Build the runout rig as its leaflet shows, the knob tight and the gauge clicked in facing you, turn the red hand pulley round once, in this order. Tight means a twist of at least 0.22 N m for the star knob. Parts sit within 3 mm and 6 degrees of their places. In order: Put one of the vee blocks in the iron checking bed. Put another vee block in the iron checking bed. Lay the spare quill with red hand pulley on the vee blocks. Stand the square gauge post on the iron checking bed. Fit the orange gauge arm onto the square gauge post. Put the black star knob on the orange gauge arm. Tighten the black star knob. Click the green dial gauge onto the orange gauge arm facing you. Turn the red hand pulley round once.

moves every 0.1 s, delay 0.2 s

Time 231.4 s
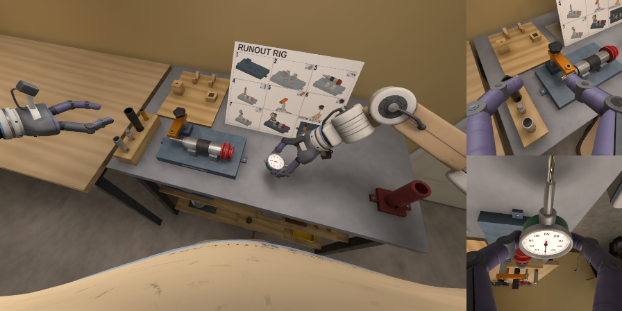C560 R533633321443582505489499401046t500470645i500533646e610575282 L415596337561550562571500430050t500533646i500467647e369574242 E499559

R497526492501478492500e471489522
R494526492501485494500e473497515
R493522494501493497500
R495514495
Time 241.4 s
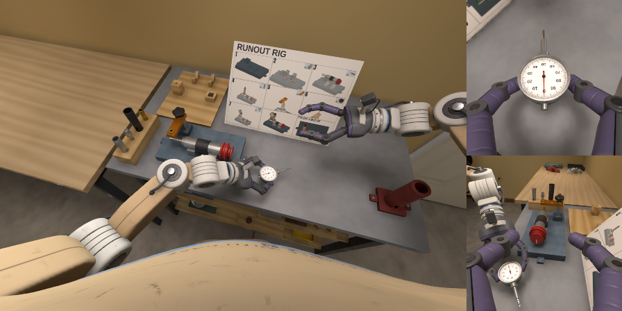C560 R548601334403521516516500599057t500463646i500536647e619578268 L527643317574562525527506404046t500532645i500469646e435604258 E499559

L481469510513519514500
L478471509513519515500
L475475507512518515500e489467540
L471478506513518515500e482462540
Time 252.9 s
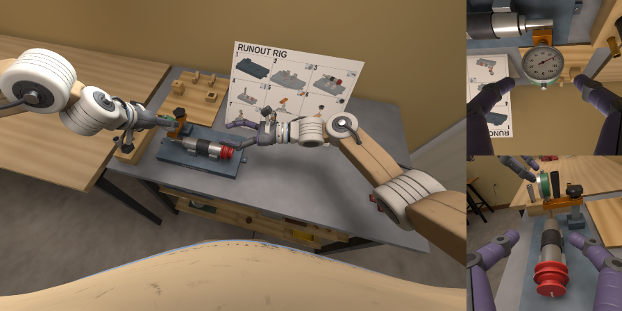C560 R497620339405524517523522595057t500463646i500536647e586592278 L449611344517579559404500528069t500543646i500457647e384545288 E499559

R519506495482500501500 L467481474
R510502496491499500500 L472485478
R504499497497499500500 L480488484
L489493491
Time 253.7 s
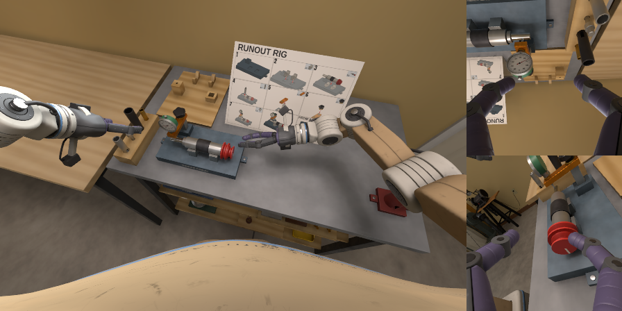C560 R510625336404527505521561576057t500463646i500536647e589586284 L430598329517579559404500527069t500543646i500457647e369538271 E499559

hold
R500498498
hold
R500498498
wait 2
R501499498
R501504498e499504502 L501503499e501510502
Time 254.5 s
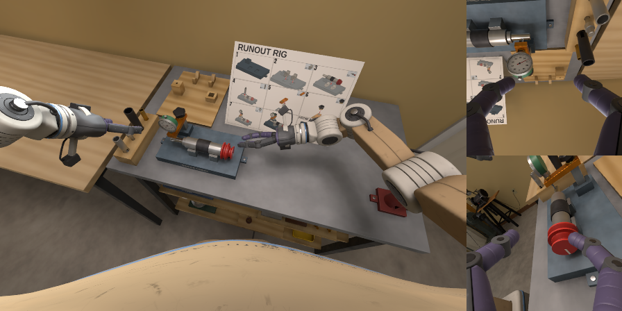C560 R510625336404527505521561576057t500463646i500536647e589586284 L430598329516579559404499527069t500543646i500457647e369538271 E499559

R501512498e497513502 L501512499e502525502
R500520499e494520503 L501521499e502538502
R500524499e493522504 L500525499e502542501
R500524499e494522504 L500525499e503541501
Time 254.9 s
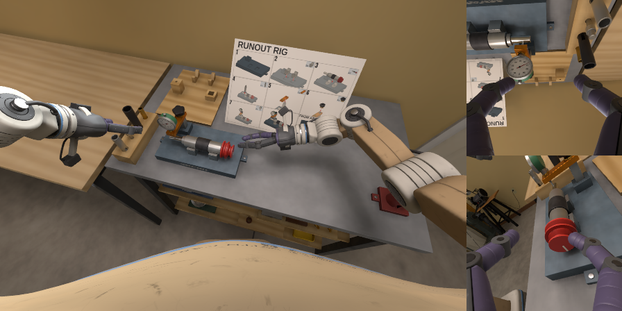C560 R510626336404527505521561576057t500463646i500536647e588585284 L430599329516579559404499528069t500543646i500457647e369539271 E499559

R500522498e495523502 L501522498e503538502
R501515498e498523500 L502515498e504532504
Re498513500 Le504520504
L501500499
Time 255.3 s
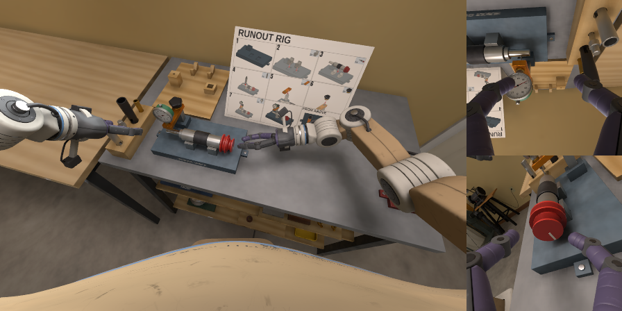C560 R510626335404527504521561576057t500463646i500536647e587585284 L430599329517579559404500528069t500543646i500457647e370545271 E499559

hold
hold
hold
R492502499t500501500i500499500
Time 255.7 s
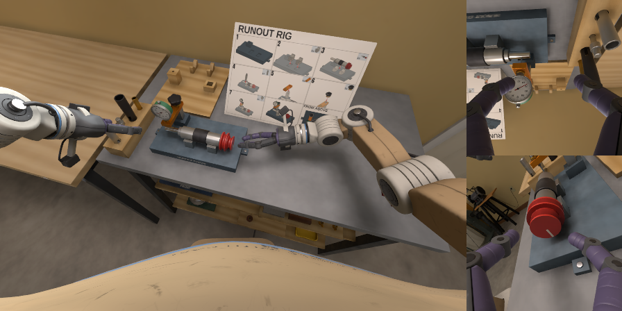C560 R510625335404527504521561576057t500463646i500536647e586587283 L430598329517579559404500528069t500543646i500457647e370548271 E499559

R484504500t500505499i500493499e492497505
R480505500t500501500i500499500e489497505
R482505500500501499500t500505499i500493499e488498505
R488503499t500504500i500496500e490499503
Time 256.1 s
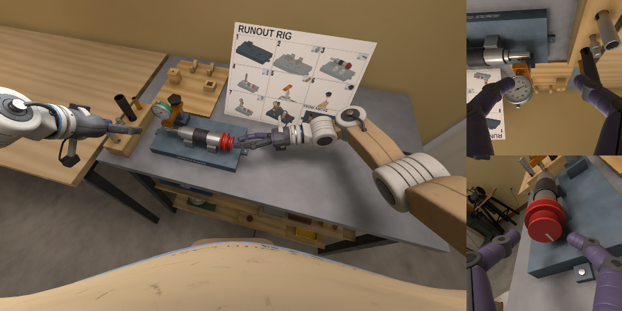C560 R506626336404527504521561576052t500465646i500533646e584587284 L430598329516579559404499527069t500543646i500457647e371548272 E499559

Rt500505500i500495500
Rt500504500i500496500
Rt500501500i500499500
Rt500506499i500490498
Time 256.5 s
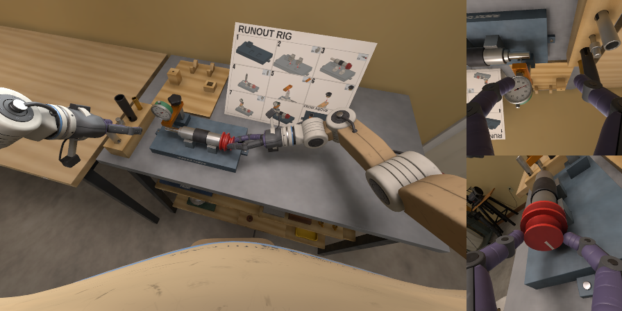C560 R502628336404528505522561576044t500469646i500530646e581587285 L430598329517579559404500527069t500543646i500457647e371548271 E499559

Rt500512497i500482495
Rt500516496i500477493
R501498498501500500500
R501498498510499496500t500517496i500477493
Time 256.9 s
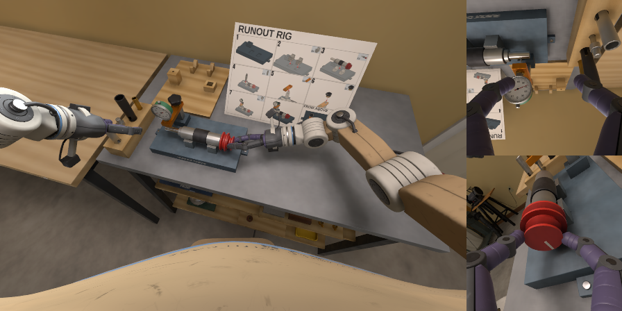C560 R502628336404528505522561576041t500470646i500527646e581587285 L430598329517579559404500527069t500543646i500457647e371548271 E499559

R501498498521499492500
R501497497531499489500
R501497497536499487500t500517495
R500498497540499485500
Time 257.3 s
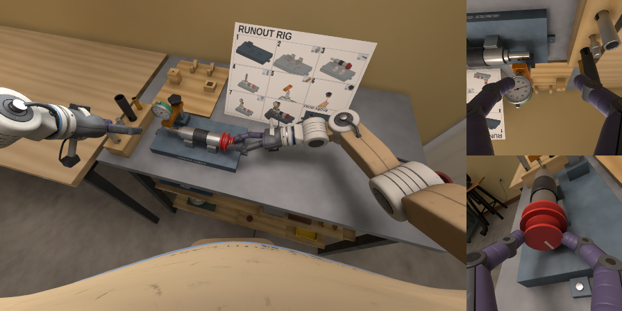C560 R502628336406534510525544586040t500470646i500527646e584590281 L430598329517579559404500527069t500543646i500457647e371548271 E499559

R500498496543500484500
R500498496543501484500
R500499496540501485500
R500499497535501487500
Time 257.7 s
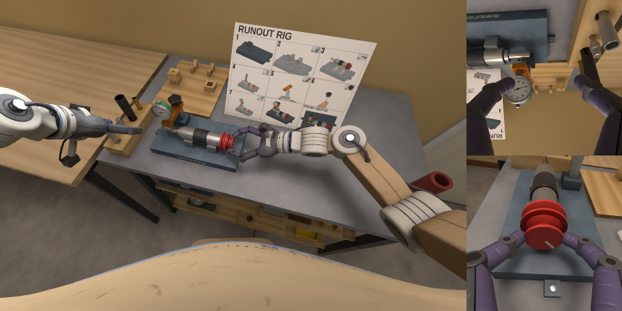C560 R502628336413542528527492596040t500471646i500527646e589597269 L430598329517579559404500527069t500543646i500457647e371548272 E499559

R501499497527501490500t500512497i500482495
R501499498516501495500t500504499i500494499
Rt500499500i500501500
R501499499501500500500t500497500i500503500
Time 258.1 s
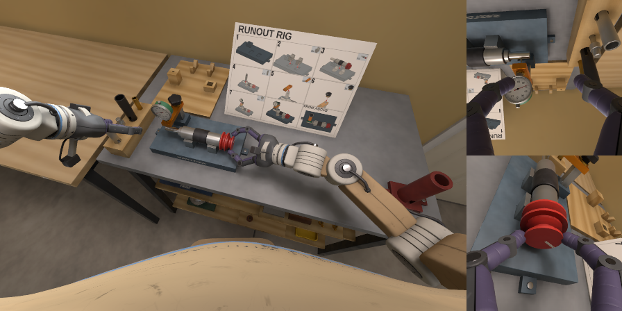C560 R502628335422538550521441578040t500470646i500527647e591602257 L430598329517579559404500527069t500543646i500457647e371548272 E499559

Rt500496500i500505500
Rt500495500i500506500
Rt500497500
Rt500499500i500502500
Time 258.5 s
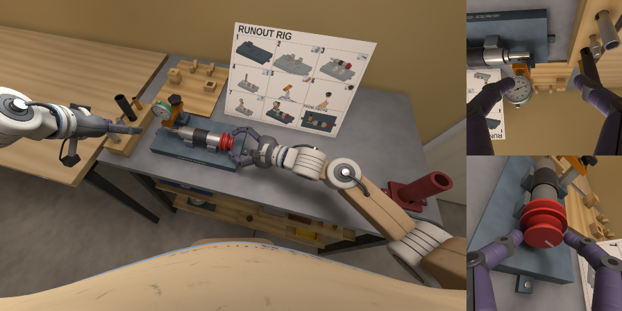C560 R502628335423537552521439576048t500467646i500531647e591603255 L430598329516579559404500527069t500543646i500457647e371548272 E499559

R501499499499500501500
R501498500490500504500
R501498501480499508500
R501498502470498511500
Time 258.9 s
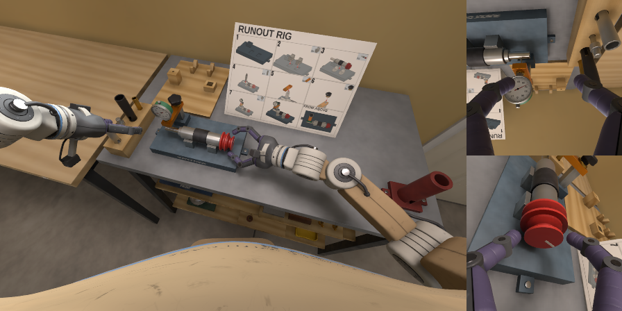C560 R502628335422537551522440577053t500464646i500534647e591603255 L430598329517579559404500527069t500543646i500457647e371548272 E499559

R502499502463498514500
R502499502459499515500
R502499501456500517500
R502499500458500516500
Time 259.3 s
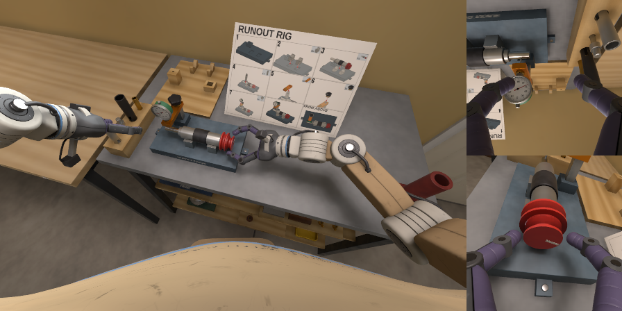C560 R502628336415541532527483595053t500465646i500534647e590599264 L430598329516579559404499527069t500543646i500457647e371548272 E499559

R502499500460500515500
R501499501465501513500
R500499500472501510500
R501499499484501506500
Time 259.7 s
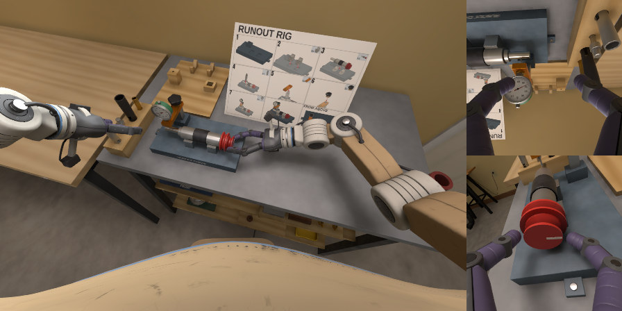C560 R502628336406533510525544586053t500465646i500534647e585592278 L430598329516579559404499527069t500543646i500457647e371548272 E499559

hold
R501499498499500500500
hold
hold
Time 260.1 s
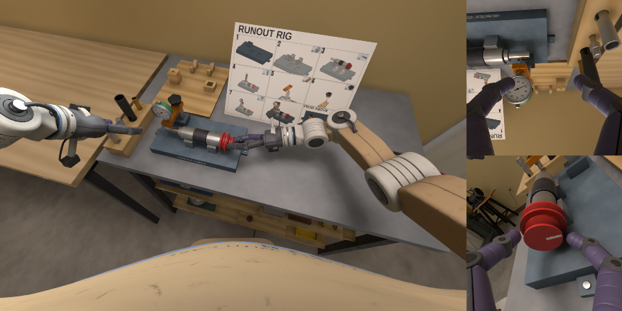C560 R502628336404527505522562576053t500465646i500534647e581587284 L430598329516579559404500527069t500543646i500457647e371548271 E499559

Rt500505500i500495500
hold
Rt500505500i500495500
R501498498t500501500i500495500
Ri500495500
